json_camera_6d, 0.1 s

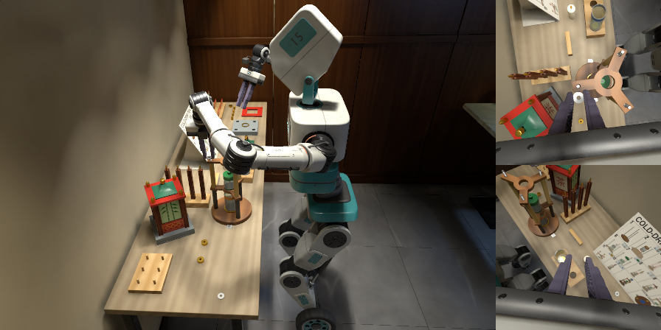R -31 -286 1660, -35 91 22, -66 -41 63, 28. L -155 -41 1391, 4 70 72, 100 0 -6, 21. Base. Camera 1060, -3 -83 -56
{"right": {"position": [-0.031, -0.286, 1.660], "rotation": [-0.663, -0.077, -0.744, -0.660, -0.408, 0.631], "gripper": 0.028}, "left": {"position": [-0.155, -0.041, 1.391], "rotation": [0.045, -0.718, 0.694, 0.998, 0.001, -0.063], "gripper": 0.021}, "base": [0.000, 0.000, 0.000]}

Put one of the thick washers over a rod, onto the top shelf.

{"right": {"position": [-0.032, -0.285, 1.659], "rotation": [-0.663, -0.077, -0.745, -0.661, -0.408, 0.630], "gripper": 0.028}, "left": {"position": [-0.153, -0.049, 1.394], "rotation": [0.051, -0.723, 0.689, 0.998, 0.008, -0.065], "gripper": 0.009}, "base": [0.000, 0.000, 0.000]}
